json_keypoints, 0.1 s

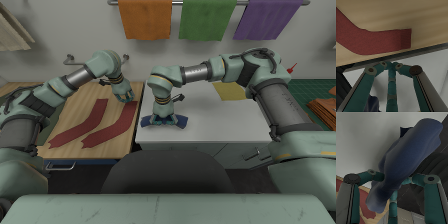R 404 18 517, 1 -1 -100, -100 1 -1, 30, tips 0 -26 135, 17 14 132, -17 14 132. L 540 220 528, 17 -1 -99, 92 36 15, 0, tips 0 8 146, 7 -4 147, -7 -4 147. Base. Head 0 52. Camera 102 1 973, 62 0 -79, 0 -100 0
{"right": {"points": [402.8, 19.5, 637.3, 429.1, 18.0, 517.6, 378.7, 18.3, 517.1], "thumb": [0.0, -25.5, 134.9], "index": [17.2, 13.8, 131.9], "middle": [-17.3, 13.5, 131.7]}, "left": {"points": [519.9, 221.4, 646.8, 549.2, 224.0, 530.0, 530.7, 216.8, 526.9], "thumb": [0.0, 7.7, 145.9], "index": [6.5, -3.5, 147.1], "middle": [-6.7, -3.6, 146.8]}, "base": [0.0, 0.0, 0.000], "head": [-0.002, 0.902]}

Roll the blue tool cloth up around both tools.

{"right": {"points": [388.4, 19.5, 632.5, 407.2, 18.1, 512.7, 371.7, 18.3, 512.4], "thumb": [0.0, -18.4, 131.7], "index": [16.4, 9.0, 130.7], "middle": [-16.4, 9.7, 130.5]}, "left": {"points": [519.9, 221.4, 646.8, 549.1, 224.0, 530.0, 530.7, 216.9, 526.9], "thumb": [0.0, 4.2, 144.3], "index": [1.5, -0.7, 144.6], "middle": [-2.6, -1.7, 144.3]}, "base": [-0.1, -0.1, 0.000]}
